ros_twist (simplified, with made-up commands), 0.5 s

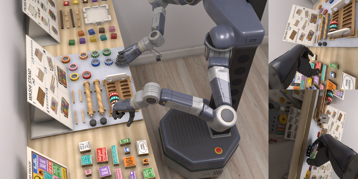R 477 -131 32, 60 -53 -60, 66 75 0, 36, tips 15 12 125, 15 83 126, 6 43 74, -10 40 66, -22 39 59. L 521 369 162, 22 26 -94, -75 66 0, 34, tips 15 -13 124, 15 -80 126, 6 -44 74, -10 -40 66, -21 -39 60. Base. Camera 567 1299 1476, -7 -64 -77, -99 13 -2

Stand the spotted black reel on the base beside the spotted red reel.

right_twist: {linear: {x: 0.000, y: 0.000, z: -0.006}, angular: {x: 0.00, y: 0.00, z: 0.00}}
right_gripper: {position: 0.027}
right_thumb: {thumb_x: 0.000, thumb_y: 0.010, thumb_z: 0.000}
right_index: {index_x: 0.000, index_y: -0.013, index_z: 0.000}
right_middle: {middle_x: 0.000, middle_y: 0.000, middle_z: 0.000}
right_ring: {ring_x: 0.000, ring_y: 0.000, ring_z: 0.000}
right_little: {little_x: 0.000, little_y: 0.000, little_z: 0.000}
left_twist: {linear: {x: 0.000, y: 0.000, z: 0.000}, angular: {x: 0.00, y: 0.00, z: 0.00}}
left_gripper: {position: 0.034}
left_thumb: {thumb_x: 0.000, thumb_y: 0.000, thumb_z: 0.000}
left_index: {index_x: 0.000, index_y: 0.000, index_z: 0.000}
left_middle: {middle_x: 0.000, middle_y: 0.000, middle_z: 0.000}
left_ring: {ring_x: 0.000, ring_y: 0.000, ring_z: 0.000}
left_little: {little_x: 0.000, little_y: 0.000, little_z: 0.000}
cmd_vel: {linear: {x: 0.000, y: 0.000}, angular: {z: 0.000}}
